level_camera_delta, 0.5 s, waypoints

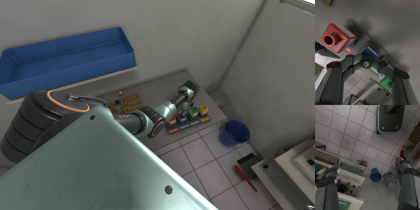R 515 508 -83, 0 100 0, -77 0 64, 126, tips 0 -75 146, 12 74 147, -12 74 147. L 169 756 463, -3 100 -3, 52 4 85, 23, tips 0 20 145, 12 -20 146, -12 -20 147. Base. Head 40 55. Camera 875, 0 82 57, 100 0 0

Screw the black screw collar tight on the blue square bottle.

R500500500i500500500m500500500 L499501499501394500508t500504500i500497500m500496500 B500500500 E499500
